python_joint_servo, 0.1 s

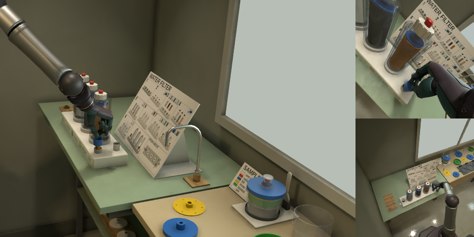R joints 20 33 -16 97 62 40 -92, 556 -198 111, 1 -1 -100, 97 26 1, 0, tips 16 43 122, 23 53 125, 6 56 124, -10 40 63, -21 40 57. Torso joints 626. Base. Camera 90 -1597 744, 46 82 -35, 89 -46 8
arm.servo_j([0.341, 0.574, -0.285, 1.697, 1.084, 0.693, -1.611])
arm.gripper.move(0.000)
arm.move_thumb(0.016, 0.043, 0.122)
arm.move_index(0.023, 0.053, 0.125)
arm.move_middle(0.006, 0.056, 0.124)
arm.move_ring(-0.010, 0.040, 0.063)
arm.move_little(-0.021, 0.040, 0.057)
torso.move(0.626)
base.move(0.000, 0.000, 0.000)

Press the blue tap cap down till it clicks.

arm.servo_j([0.342, 0.583, -0.282, 1.702, 1.086, 0.687, -1.619])
arm.gripper.move(0.005)
arm.move_thumb(0.015, 0.037, 0.125)
arm.move_index(0.024, 0.058, 0.126)
arm.move_middle(0.006, 0.057, 0.125)
arm.move_ring(-0.010, 0.040, 0.065)
arm.move_little(-0.021, 0.039, 0.059)
